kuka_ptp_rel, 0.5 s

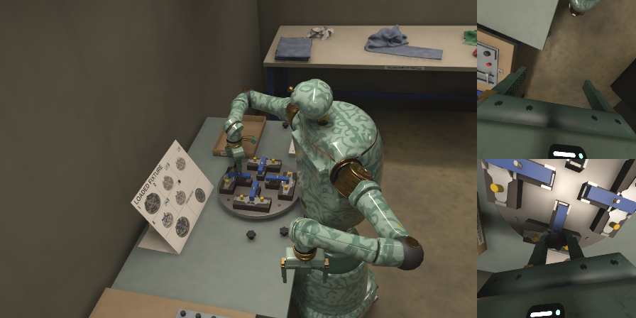R joints 87 66 -78 133 -130 116 -151, 363 -260 967, -1 0 -100, 0 100 0, 34. L joints 132 94 -107 121 -133 133 -131, 341 451 1045, 0 0 -100, -94 34 0, 110. Torso joints 302. Base. Camera 656 1178 2126, -16 -78 -61, -96 27 -9

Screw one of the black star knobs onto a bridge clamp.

R: PTP_REL {A1 -1.47, A2 0.43, A3 -0.51, A4 0.54, A5 -1.14, A6 -1.70, A7 0.90}
R: GRIP(24.7)
